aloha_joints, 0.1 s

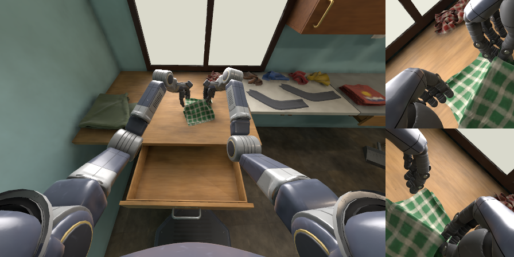R joints -7 61 7 46 14 -71 -18, 712 -80 853, -1 14 -99, 93 37 5, 0, tips 15 40 124, 21 55 126, 4 54 125, -12 48 122, -28 49 110. L joints 3 62 -31 49 34 -66 3, 700 43 852, -2 -14 -99, -94 34 -3, 58, tips 15 -10 124, 21 -83 125, 4 -83 125, -12 -83 122, -28 -86 109. Torso joints 493. Base. Head 0 52. Camera 110 0 1347, 61 0 -79, 0 -100 0
[0.049, 1.085, -0.536, 0.852, 0.594, -1.160, 0.054, 0.60, 0.015, -0.010, 0.124, 0.021, -0.083, 0.125, 0.004, -0.083, 0.125, -0.012, -0.083, 0.122, -0.028, -0.086, 0.109, -0.128, 1.056, 0.116, 0.810, 0.236, -1.241, -0.309, 0.00, 0.015, 0.040, 0.124, 0.021, 0.055, 0.126, 0.004, 0.054, 0.125, -0.012, 0.048, 0.122, -0.028, 0.049, 0.110, 0.493, 0.000, 0.000, 0.000, 0.001, 0.906]

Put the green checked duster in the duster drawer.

[0.049, 1.077, -0.540, 0.872, 0.583, -1.168, 0.077, 0.60, 0.015, -0.011, 0.124, 0.021, -0.083, 0.125, 0.004, -0.083, 0.125, -0.012, -0.084, 0.122, -0.027, -0.086, 0.110, -0.128, 1.056, 0.116, 0.810, 0.237, -1.241, -0.309, 0.00, 0.020, 0.074, 0.105, 0.019, 0.034, 0.116, 0.005, 0.043, 0.120, -0.012, 0.048, 0.122, -0.028, 0.049, 0.110, 0.493, 0.000, 0.000, 0.000, 0.002, 0.906]
